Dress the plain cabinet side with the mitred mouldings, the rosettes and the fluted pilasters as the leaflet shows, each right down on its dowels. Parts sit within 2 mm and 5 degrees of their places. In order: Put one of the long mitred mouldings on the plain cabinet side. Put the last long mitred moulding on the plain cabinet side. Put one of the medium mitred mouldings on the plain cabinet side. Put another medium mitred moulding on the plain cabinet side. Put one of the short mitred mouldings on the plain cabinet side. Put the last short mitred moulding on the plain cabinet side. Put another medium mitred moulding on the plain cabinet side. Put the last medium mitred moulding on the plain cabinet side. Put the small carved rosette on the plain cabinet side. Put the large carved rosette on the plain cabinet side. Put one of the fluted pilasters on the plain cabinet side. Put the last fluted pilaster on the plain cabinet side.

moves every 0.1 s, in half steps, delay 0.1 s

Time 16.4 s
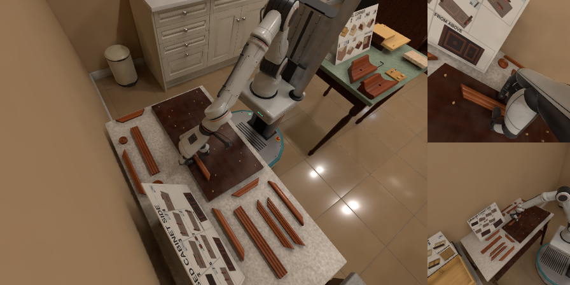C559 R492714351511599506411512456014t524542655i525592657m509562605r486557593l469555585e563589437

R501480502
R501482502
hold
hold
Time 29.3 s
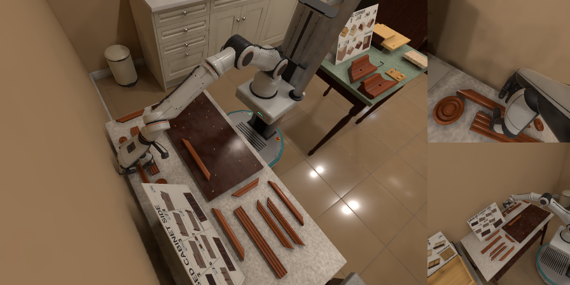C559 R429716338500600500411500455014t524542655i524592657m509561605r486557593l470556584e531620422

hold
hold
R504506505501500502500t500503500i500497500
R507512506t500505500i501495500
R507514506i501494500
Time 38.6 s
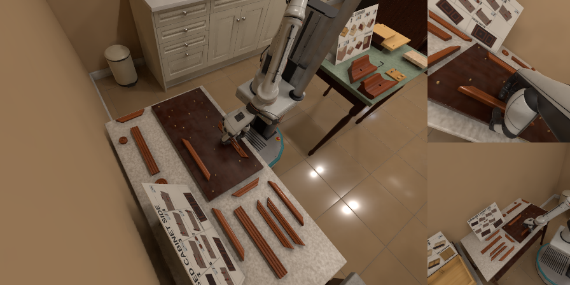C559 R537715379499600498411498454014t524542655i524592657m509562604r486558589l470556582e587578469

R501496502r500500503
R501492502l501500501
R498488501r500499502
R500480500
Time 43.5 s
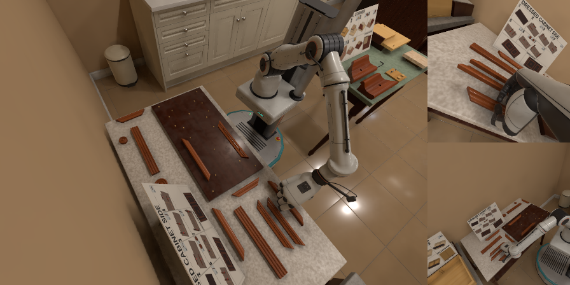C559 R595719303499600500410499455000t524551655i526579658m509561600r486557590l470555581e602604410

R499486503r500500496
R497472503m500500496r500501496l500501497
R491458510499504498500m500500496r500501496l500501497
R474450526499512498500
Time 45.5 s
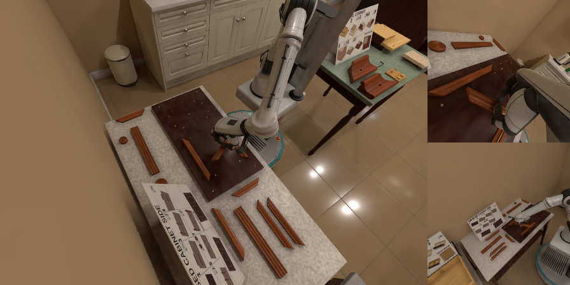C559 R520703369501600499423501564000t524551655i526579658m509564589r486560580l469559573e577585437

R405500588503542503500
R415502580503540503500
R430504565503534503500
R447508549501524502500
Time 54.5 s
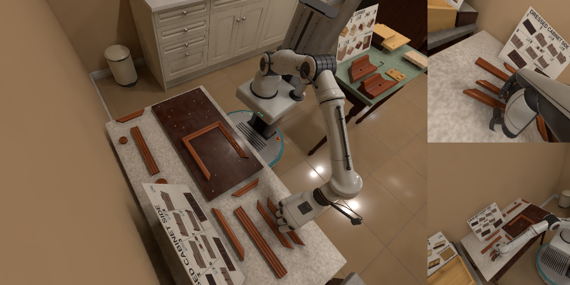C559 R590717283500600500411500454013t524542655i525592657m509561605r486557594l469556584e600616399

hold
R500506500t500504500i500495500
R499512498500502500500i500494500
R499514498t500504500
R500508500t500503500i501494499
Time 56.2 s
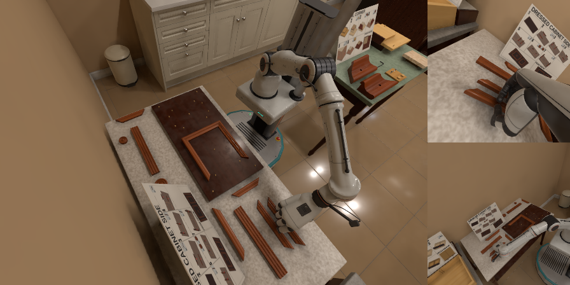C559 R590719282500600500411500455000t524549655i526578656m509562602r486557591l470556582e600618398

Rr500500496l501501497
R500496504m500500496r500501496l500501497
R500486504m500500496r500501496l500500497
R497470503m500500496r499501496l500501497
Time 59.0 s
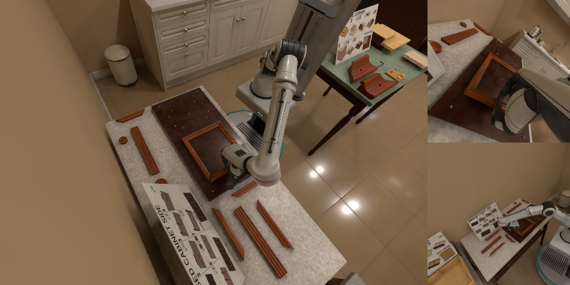C559 R529708338500600500455500589000t524550655i526578656m509564588r486560579l469560572e572609405

R497502508498502501500
R494510511
R494514511498500501500
R495512509498500501500
R496506506
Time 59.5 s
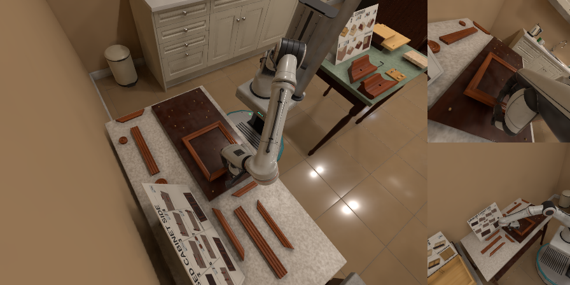C559 R528710339499600499456500590000t524550655i526578656m509564588r486560579l469560572e571609406

R498504505
hold
hold
hold
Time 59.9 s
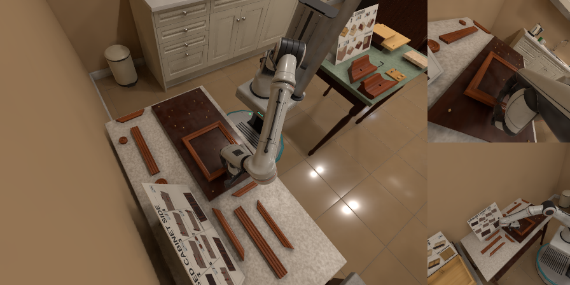C559 R528712340499600499456501590000t524550655i526578656m509564588r486560579l469560572e571609406

R501500502497500499500
R502504504
R500504504
R498504505
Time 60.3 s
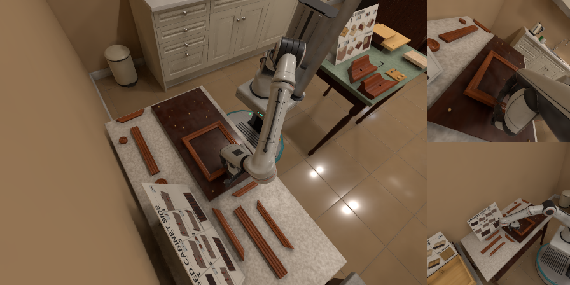C559 R528713340500600498456502590000t524550655i526578656m509564588r486560579l469560572e571608406

R498504505
R498504505
R500504504
R502504504
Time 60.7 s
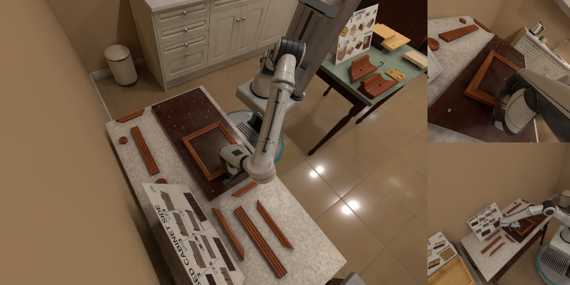C559 R527714340500600498456502590000t524550655i526578656m509564588r486560579l469560572e571608406

R501504502
R501504502
hold
hold
R501498502
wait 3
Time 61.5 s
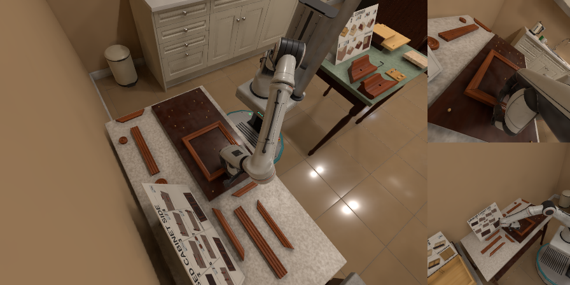C559 R528715340500600498456502590000t524550655i526578656m509564588r486560579l469560572e571609406

Rt501506497i501495497
R501502502t500501500i500499500
Rt500499500i500501500
Rt500498500i500502500
Rt500497500i500503500
Rt500496500i499504501
Rt500493500i498511501m500499505r500499502l501498503
Rt501493500i498515501m500498510r500499505l500498504
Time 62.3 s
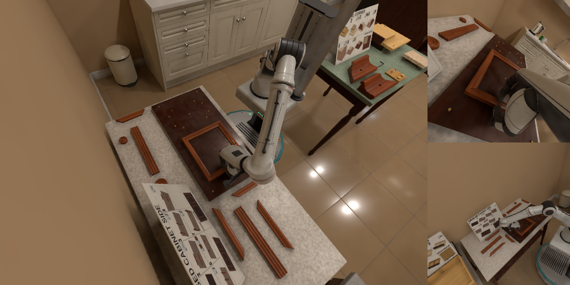C559 R528715340500600498456502590004t524547655i526580655m509564588r486560579l469560572e571609406

Rt501497499i498515500m500498512r500496507l501497508
Ri499505500m500499510r500498508l500499504
Ri500499500m499500507r500500506
Ri501496500r500500506l500500502
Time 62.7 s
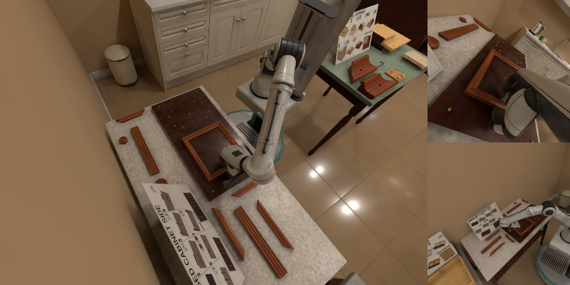C559 R528715340500600498456502590016t525541654i524596656m509562601r486557587l469557579e571609406

Rr500500503
Ri500498500m500500501r500500503
R499496503r500500502l500500502
R499492503l500500502
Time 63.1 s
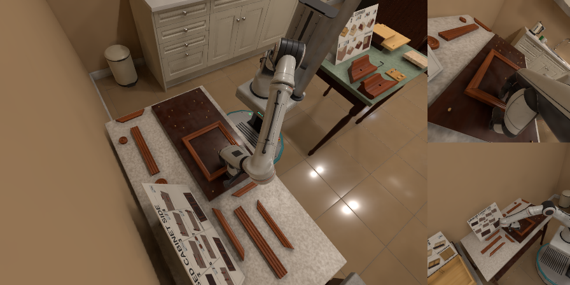C559 R528715340500600498456502590014t525542654i525592656m508562605r486557592l469557581e571609406

R501488502l501500502
R502482504
R502478504l501499501
R499480503l500499501
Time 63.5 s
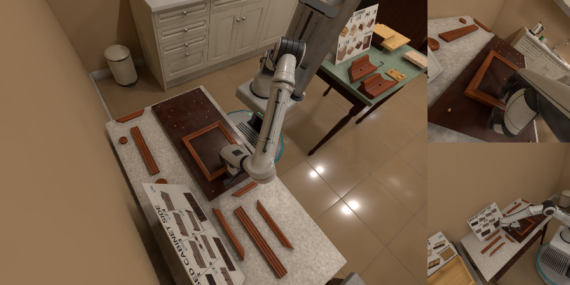C559 R528714340500600498456502590013t525542654i524592656m509561605r486557594l469557583e571608407

R499486503l500499501
R501492502
R501496502
hold
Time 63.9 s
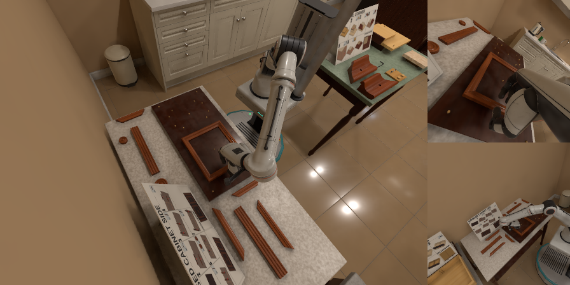C559 R528710340500600498456502590013t525542654i524592656m509561605r486557594l470555584e571607407

hold
R502482504494500502500t499495500i499504500
R505468502487500505500t498489502i498510501
R514462496474498511500t495485511i497515511
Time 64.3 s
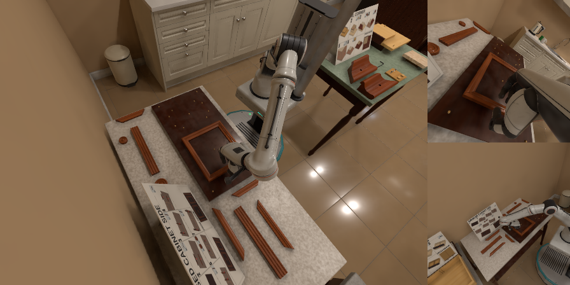C559 R528709340499600497456503590015t524541654i524593656m509561605r486557594l470555584e571606408

R523468488464496513500t496486518i497517521
R543468469452494514500t499490518i499510518
R561472450448492511500t503495511
R580482429463488500500t502498504i501500502
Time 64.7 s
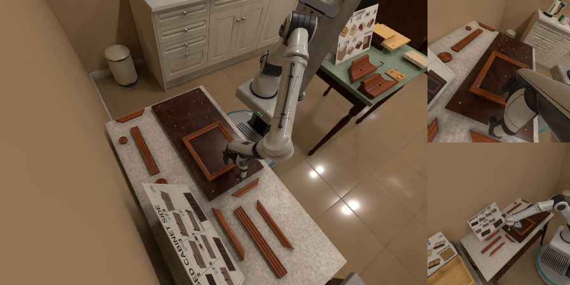C559 R534701333490593466452526584044t521522674i521613677m509562605r486557594l470555584e577594421

R582494417489486489500t501500501i500501500
R566504424513488486500t499498500
R549508442530490483500
R535512459532492484500
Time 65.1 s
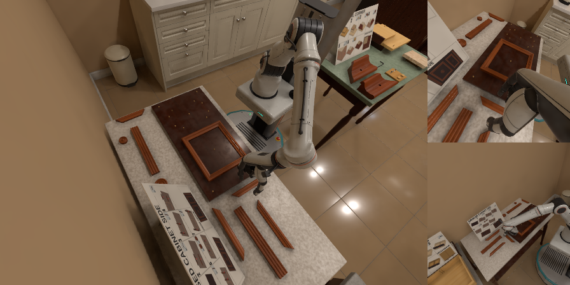C559 R550701317498593463447531579045t522521676i521613678m509562605r486557594l470555584e582596417

R522514471529496487500
R513514484524498490500
R507514491518498492500
R503518497509498496500
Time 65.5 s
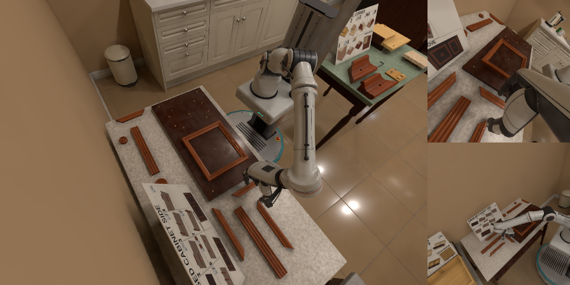C559 R555703313507598484447518583046t522520676i521613678m509562605r486557594l470555584e581613401

R503522501
R502518504
R499510503
R499504503
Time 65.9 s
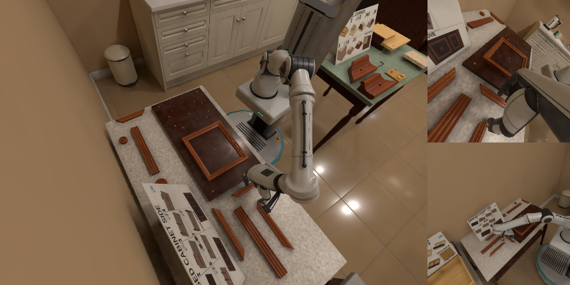C559 R556707312508599486447516583046t522520676i521613678m509562605r486557594l470555584e581618397

hold
R501498502
hold
hold
R500500504502500499500
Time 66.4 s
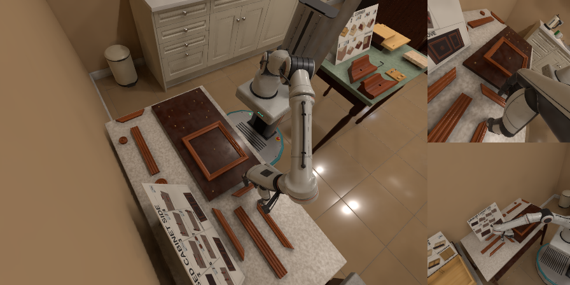C559 R555708312508599486447516583046t522520676i521613678m509562605r486557594l470555584e581618397

R496506506
R496512506
R498514505
R502510504
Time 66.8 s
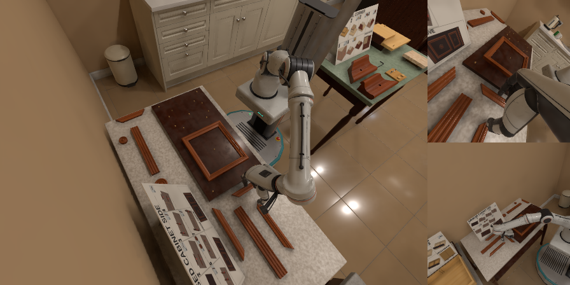C559 R555710313508599487447515583046t522520676i521613678m509562605r486557594l470555584e581619397

R501506502
R501504502
R502504499
R505502496i500499501
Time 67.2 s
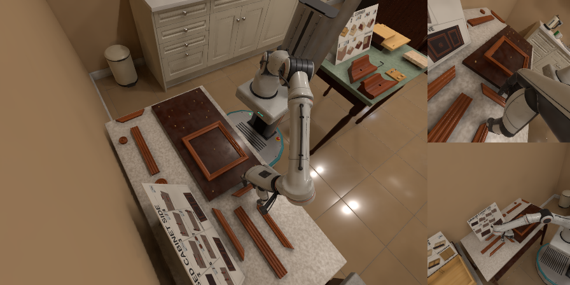C559 R555712313508599487447515583047t522520676i521614678m509562605r486557594l470555584e581619396

R507500491
R508496492
R507498495i500499500
R504494498
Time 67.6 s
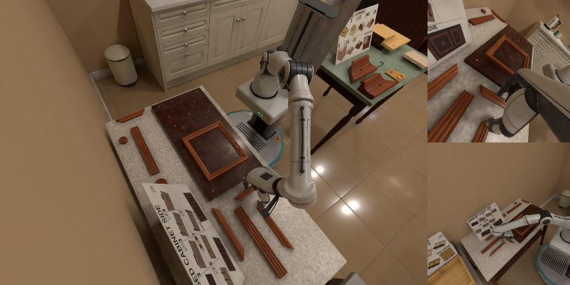C559 R556712311508599487447515583046t522520676i521613679m509562605r486557594l470555584e581622395

R500488500
R499480503
R499478503
R499482503
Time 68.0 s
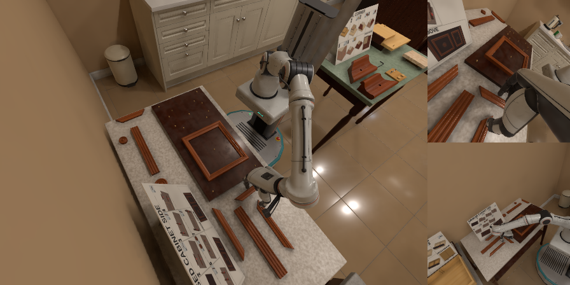C559 R556710310508599487447515583046t522520676i521613678m509562605r486557594l470555584e581621395

hold
hold
R502496504i500500499
R502484504t500503495i500494488
R498474505503502501500t501509487i502489478
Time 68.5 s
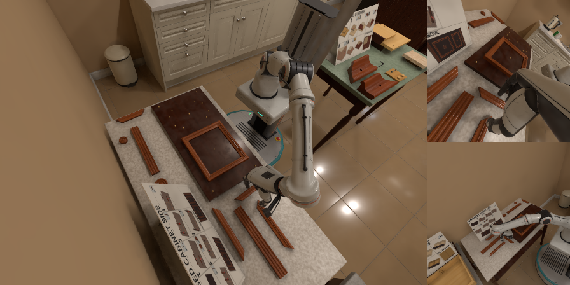C559 R556708310508599487447515583046t522520676i521613678m509562605r486557594l470555584e581621395

R486474517509504505500t501510482i502490481
R474486526517504510500t500503491i502491490
R474514526517504510500t501504490i502490498
R479542522515504509500t502508495i501494500
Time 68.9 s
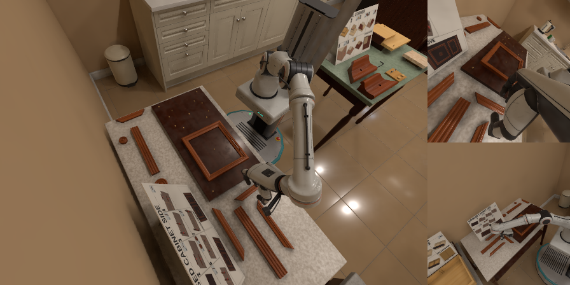C559 R553703313505600493448508585029t523530660i523600657m509562605r486557594l470555584e581623394

R487548516t502512495i501495500
R497538508503502503500t499499501i500499499
R500528504t499498501i500496499m500500499r500500498l501500499
R502522504t500497499i500499500m500500501r499500500l500500501
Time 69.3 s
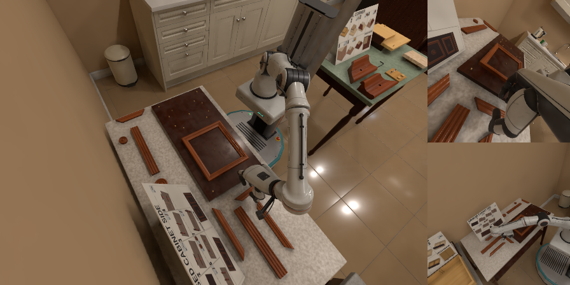C559 R550712316500600500450500586017t524539655i525592657m509561605r486557594l470555584e580628392

R500514504t501506498
R499508503i500498499m500501500r499500500l500500501
Rt501508498i501494498m500500496r500501496l501501497
Rt500500499i499500500m500501500r501500500l501500500
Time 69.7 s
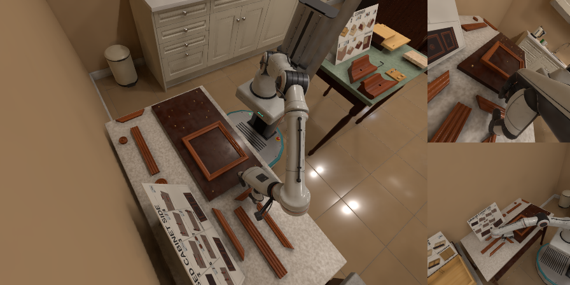C559 R550717317500600500450500587016t524539655i525591656m509561605r485557594l469555585e580629391

Rt500502499i500498499m500500499r501500499l501500499
R502498504t500499501i499504501m500500503r500500502l500499502
Rl500500501
Rt500502501i500499501
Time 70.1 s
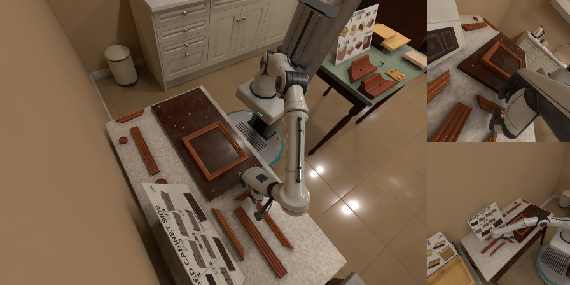C559 R550717317500600500450500587013t524542653i525589655m509562604r486557593l470556584e580629391

R503504501t500506500i501496500
R504512500
R504514500500498500500t500504500i500495500
R503510501i500496500
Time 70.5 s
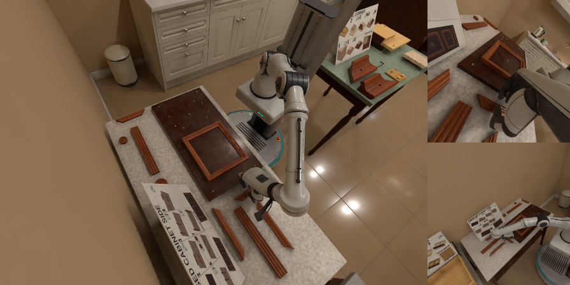C559 R551718316500600500450500587007t525546654i525588656m509561605r486557594l470555585e580630391

Rt500501500i500496500
R501500502t500502500i501495500
Rt500503500
Rt500503500i501495500
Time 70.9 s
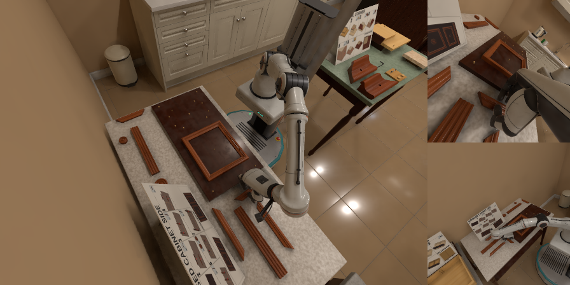C559 R551720316500600500449500586003t525548654i526583657m509561605r486557594l470555585e581631390

Rt500504500i500495500
Ri499500500
Rt500504500
Rt500504500i500501499
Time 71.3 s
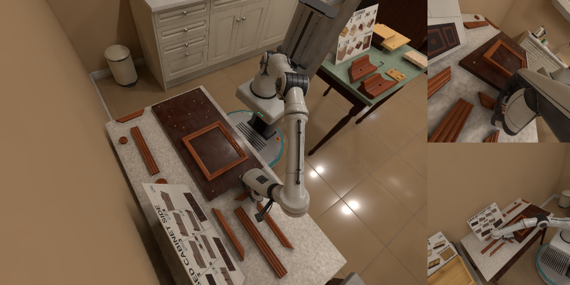C559 R551720316500600500449500586000t524552654i526580658m509561605r486557594l470555585e581631390

Rt500499500i500498499
Rt500501499i501494498m500500498r500500499l501500499
Rt501504498i502491496m500499495r500500496l501500496
Rt501508497i502490495
Rm500500495r500500496l501501496
R502494504m500500495r500500496l501501496
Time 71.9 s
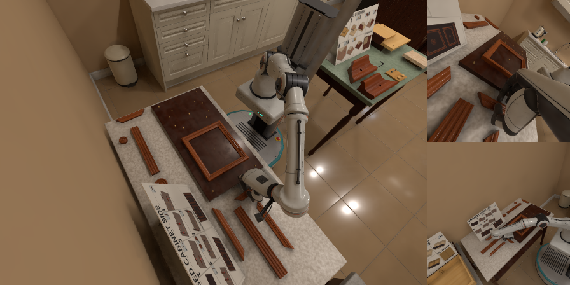C559 R551720316500600500449500586000t524552654i526581657m509561601r486557591l470556581e581631390

R500486504r500500496
R498470505500502500500m500500496r500501496l500501497
R497458512500504500500m500500496r500501496l500501497
R488450533500512500500
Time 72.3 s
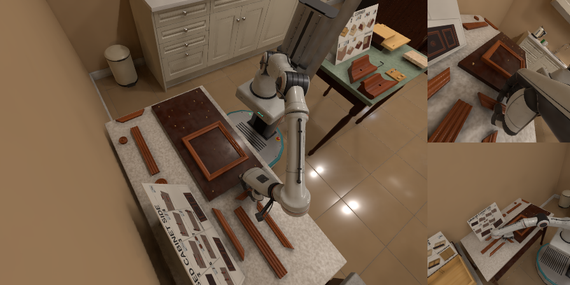C559 R551717316500600500450500586000t524552655i526580657m509561596r486557586l470557577e580630391

R478450560500522500500m500500496r500501496l500501497
R463458587500532500500
R456468610502542499500t501509495m500501497r499501497l500501498
R451478621502546499500
